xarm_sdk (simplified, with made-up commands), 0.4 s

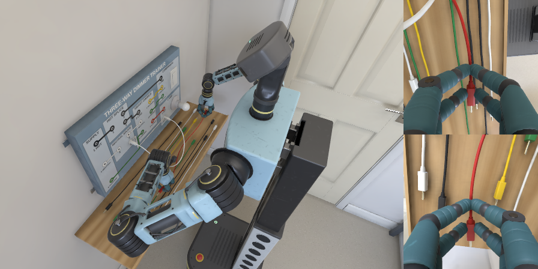R 400 -426 58, 2 4 -100, 98 19 2, 0, tips 19 -5 130, 19 6 131, -19 11 131, -19 -11 131. L 355 91 68, 4 -9 -100, -99 11 -5, 0, tips 19 4 132, 19 -7 132, -19 -11 131, -19 12 131. Base. Camera 2 545 1016, 26 -62 -74, -90 -43 5
right.set_servo_cartesian([400.2, -426.4, 58.2, 178.6, -1.9, 100.7])
right.set_gripper_position(0)
right.move_thumb(18.9, -5.0, 130.3)
right.move_index(18.6, 6.3, 130.9)
right.move_middle(-18.6, 11.1, 131.0)
right.move_ring(-18.6, -11.4, 130.8)
left.set_servo_cartesian([354.6, 91.1, 68.5, -176.9, -4.6, -96.7])
left.set_gripper_position(0)
left.move_thumb(18.7, 4.5, 131.8)
left.move_index(18.6, -6.5, 132.1)
left.move_middle(-18.6, -10.8, 130.7)
left.move_ring(-18.6, 11.7, 130.9)
base.move(0.0, 0.0, 0.0)

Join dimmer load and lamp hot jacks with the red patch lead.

right.set_servo_cartesian([363.0, -354.7, 101.1, 176.9, -2.5, 120.6])
right.set_gripper_position(4)
right.move_thumb(18.8, 6.0, 124.8)
right.move_index(18.6, -13.0, 120.4)
right.move_middle(-18.6, -8.3, 121.8)
right.move_ring(-18.6, 8.5, 121.0)
left.set_servo_cartesian([326.6, 78.7, 138.8, -170.5, -7.4, -116.5])
left.move_thumb(18.6, -10.0, 124.2)
left.move_index(18.6, 15.9, 119.4)
left.move_middle(-18.6, 8.4, 120.9)
left.move_ring(-18.6, -8.3, 121.1)
